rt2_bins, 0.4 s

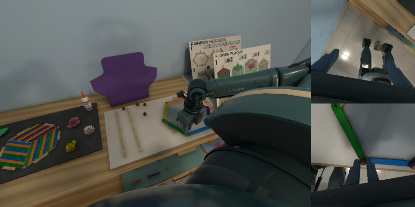R 267 -393 54, 0 0 -100, -4 -100 0, 16. L 275 220 332, 0 0 -100, 0 -100 0, 110. Base. Head -41 42. Camera 92 -55 524, 56 -49 -67, -66 -75 0

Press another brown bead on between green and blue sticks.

0 121 129 128 128 128 128 255 128 128 128 128 128 128 0 128 128 128 128 128
